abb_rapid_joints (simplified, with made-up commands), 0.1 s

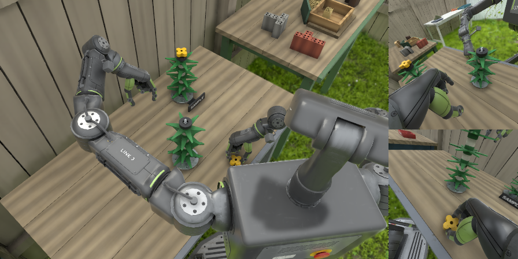R joints 68 35 -91 108 89 -44 3, 344 15 778, -35 13 -93, 36 93 -1, 15, tips 15 26 124, 15 67 125, 6 44 71, -10 40 63, -21 40 56. L joints 95 48 -92 51 132 -99 -62, 502 332 968, -35 -7 -94, -23 97 1, 38, tips 15 -10 124, 15 -84 126, 6 -43 74, -10 -40 66, -21 -39 59. Torso joints 347. Base. Camera -206 264 1730, 59 -9 -80, -12 -99 2
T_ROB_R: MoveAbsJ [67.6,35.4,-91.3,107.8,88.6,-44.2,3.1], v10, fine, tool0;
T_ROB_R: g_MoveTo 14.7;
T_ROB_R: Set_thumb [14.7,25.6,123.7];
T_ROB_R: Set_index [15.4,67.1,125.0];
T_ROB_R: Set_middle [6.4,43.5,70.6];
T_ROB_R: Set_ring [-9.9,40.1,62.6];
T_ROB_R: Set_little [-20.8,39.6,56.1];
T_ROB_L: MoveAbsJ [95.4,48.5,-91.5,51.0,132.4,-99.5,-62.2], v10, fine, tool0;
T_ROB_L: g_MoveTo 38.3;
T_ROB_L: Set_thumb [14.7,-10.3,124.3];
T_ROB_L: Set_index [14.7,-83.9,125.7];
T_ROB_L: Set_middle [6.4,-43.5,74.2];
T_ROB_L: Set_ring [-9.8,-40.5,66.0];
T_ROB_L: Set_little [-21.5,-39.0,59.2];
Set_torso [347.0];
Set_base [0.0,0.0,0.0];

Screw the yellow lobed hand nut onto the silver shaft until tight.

T_ROB_R: g_MoveTo 0.0;
T_ROB_R: Set_thumb [15.2,33.8,121.9];
T_ROB_R: Set_index [16.2,59.6,123.2];
T_ROB_R: Set_middle [6.4,43.5,67.6];
T_ROB_R: Set_ring [-9.9,40.1,59.6];
T_ROB_R: Set_little [-20.0,39.1,54.7];
T_ROB_L: g_MoveTo 38.0;
T_ROB_L: Set_thumb [14.7,-10.6,124.3];
T_ROB_L: Set_index [14.6,-83.7,125.7];
T_ROB_L: Set_middle [6.4,-43.5,74.3];
T_ROB_L: Set_ring [-9.9,-40.5,65.4];
T_ROB_L: Set_little [-20.7,-39.5,59.4];
Set_base [0.0,0.1,0.0];
